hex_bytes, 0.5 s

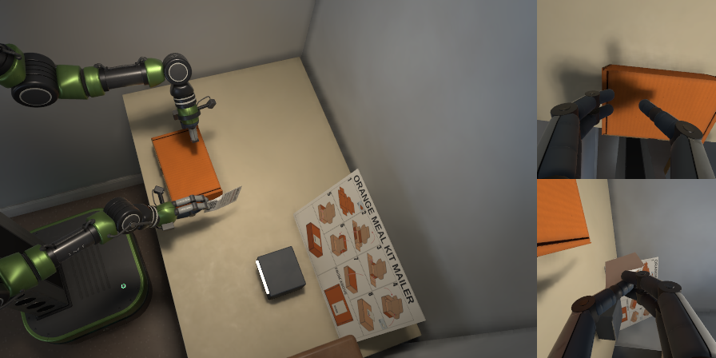R -66 1177 424, 93 14 35, 13 -99 5, 0, tips 0 1 142, 12 2 143, -12 1 144. L -126 1193 666, -1 100 2, 37 2 -93, 34, tips 0 26 146, 12 -25 146, -12 -25 146. Base. Camera 2106, 9 91 40, 100 -10 0

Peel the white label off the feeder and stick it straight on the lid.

D967CD66680380D7F5FF9800800800800800800800800800800800800800800800BA8800800800800800800800800800800800800
